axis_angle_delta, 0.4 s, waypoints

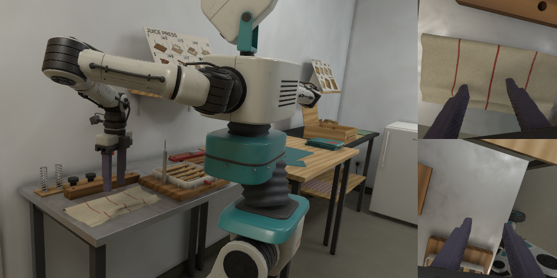R 235 -419 237, 0 0 -100, -100 3 0, 50. L 401 190 75, 0 0 -100, 18 -98 0, 60. Base. Camera -313 898 450, 47 -86 -21, -87 -49 7

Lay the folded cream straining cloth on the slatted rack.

right position: 0.0 0.0 0.0; rotation: -0.77 0.51 -0.37 0.1
left position: 0.1 -0.6 -0.4; rotation: 0.00 0.00 -1.00 15.5
base: 0.0 0.0 0.0
